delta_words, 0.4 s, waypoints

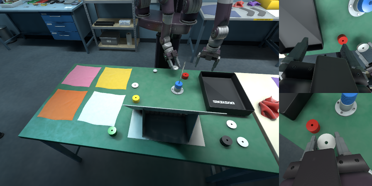R 259 625 794, 38 70 -61, -85 1 -52, 50. L 411 534 675, 0 100 0, -89 0 46, 94. Base. Camera 1503, -3 76 65, 100 4 0

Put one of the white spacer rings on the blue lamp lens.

R left 2 up 158 near 48 cw 3 close 10 L right 0 tipaway 0
